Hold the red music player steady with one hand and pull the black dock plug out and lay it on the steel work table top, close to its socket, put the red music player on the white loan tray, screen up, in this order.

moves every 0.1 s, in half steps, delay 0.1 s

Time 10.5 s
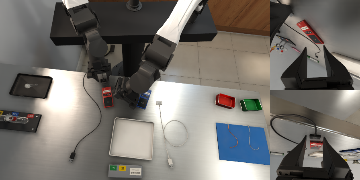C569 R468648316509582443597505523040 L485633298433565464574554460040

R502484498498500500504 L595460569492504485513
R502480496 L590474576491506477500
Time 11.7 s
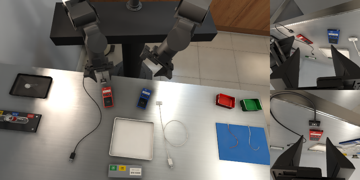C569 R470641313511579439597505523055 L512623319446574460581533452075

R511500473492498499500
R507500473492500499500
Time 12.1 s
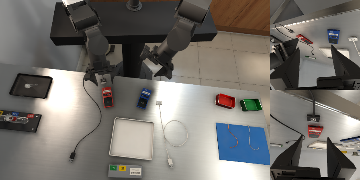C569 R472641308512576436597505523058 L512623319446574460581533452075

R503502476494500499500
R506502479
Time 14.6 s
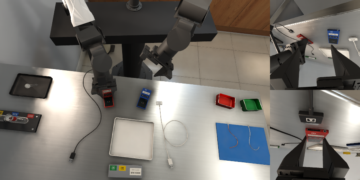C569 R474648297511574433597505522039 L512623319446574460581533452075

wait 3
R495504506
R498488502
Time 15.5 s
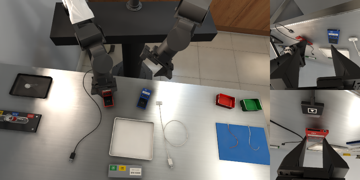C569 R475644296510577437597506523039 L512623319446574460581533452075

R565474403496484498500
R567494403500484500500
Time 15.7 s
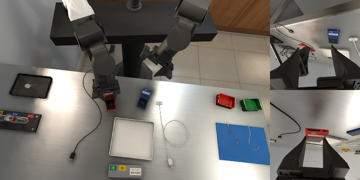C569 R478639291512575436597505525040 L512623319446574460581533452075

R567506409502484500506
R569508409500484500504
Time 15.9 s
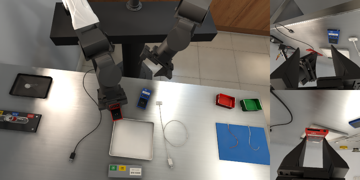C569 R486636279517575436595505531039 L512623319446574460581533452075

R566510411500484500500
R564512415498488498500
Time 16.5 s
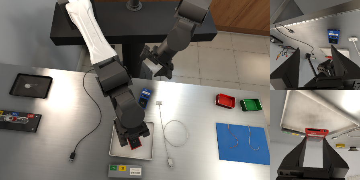C569 R501640258524575439591505540039 L512623319446574460581533452075

hold
hold
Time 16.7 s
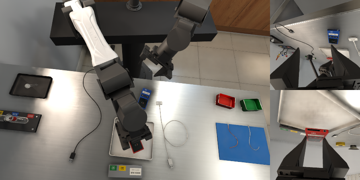C569 R501641257523576439591505541039 L512623319446574460581533452075

R506498497496498498500
R504506500
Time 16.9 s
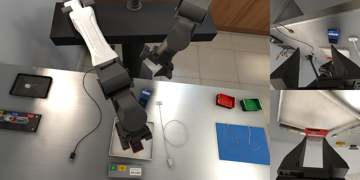C569 R501643257523577440591505541039 L512623319446574460581533452075

R505512507494498499500
R501536512500500502500
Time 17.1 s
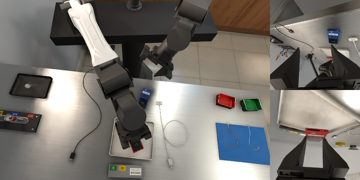C569 R501643257523576439591505540039 L512623319446574460581533452075

R495544508
R497540506504500502500
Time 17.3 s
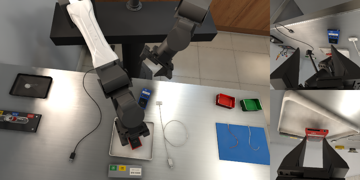C569 R501646258523575439591505541039 L512623319446574460581533452075

R503538508
R493546511508500505500
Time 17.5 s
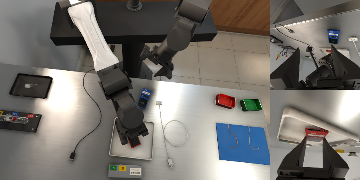C569 R501647258523575438591505541039 L512623319446574460581533452075

R490554517
hold
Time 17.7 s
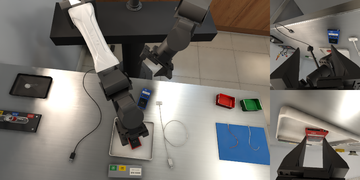C569 R501647257524573436591505540039 L512623319446574460581533452075

R487556523515500508500
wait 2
R492550521513500508515
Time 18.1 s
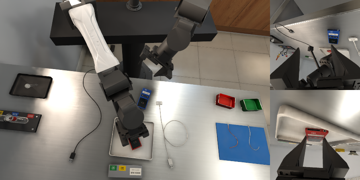C569 R501647256524573436591505540039 L512623319446574460581533452075

R490544519511500505520
R488530521
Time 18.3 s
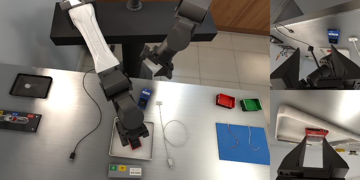C569 R502647257524573436591505540039 L512623319446574460581533452075

R491514529511498507508
R485490541
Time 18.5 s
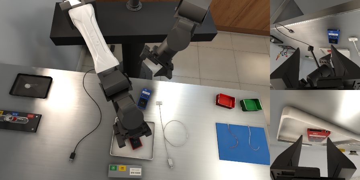C569 R501646256524573436592505540059 L512623319446574460581533452075

R476462552511500505504
R473436565
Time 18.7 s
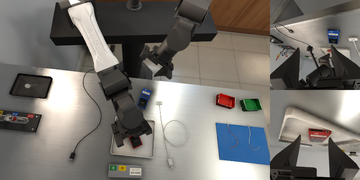C569 R501646258524574437591505540067 L512623319446574460581533452075

R470418571500500500503
R470416571
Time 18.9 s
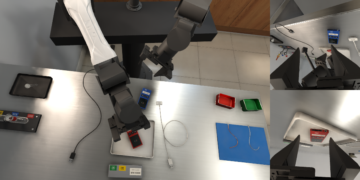C569 R498642265522577440591505540071 L512623319446574460581533452075

R473426561
R481444546500500500500
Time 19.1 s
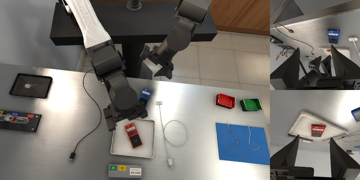C569 R495636270522577440591505541074 L512623319446574460581533452075

R486468535
R493488523
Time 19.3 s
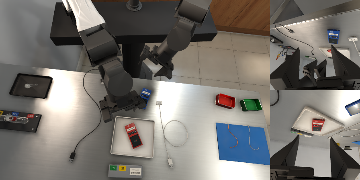C569 R493628275523576439591505541074 L512623319446574460581533452075

hold
hold
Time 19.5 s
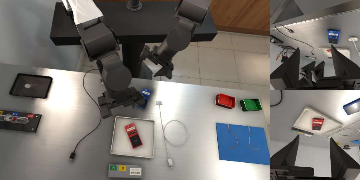C569 R492627277523576439591505541074 L512623319446574460581533452075

hold
R500494504
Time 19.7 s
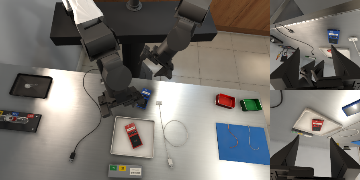C569 R492627278523576440591505541074 L512623319446574460581533452075

hold
hold
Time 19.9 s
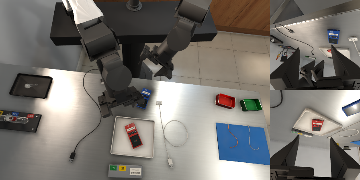C569 R492627278523577440591505541074 L512623319446574460581533452075

hold
hold
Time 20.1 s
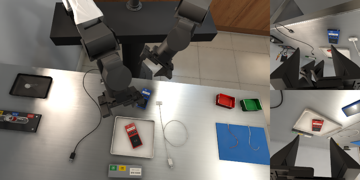C569 R492627278523577440591505541074 L512623319446574460581533452075

hold
hold
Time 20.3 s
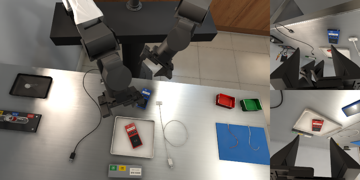C569 R492627278523577440591505541074 L512623319446574460581533452075

done
